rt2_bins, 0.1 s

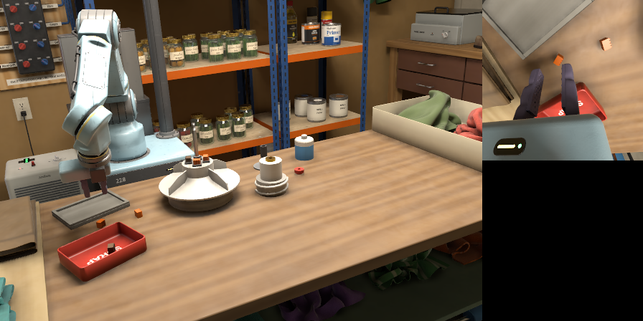R 570 -143 94, -33 3 -94, 10 100 0, 27. Base. Camera 1591 -224 521, -86 37 -37, 42 91 -6

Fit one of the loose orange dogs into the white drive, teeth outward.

0 128 128 127 128 128 131 161 128 128 128
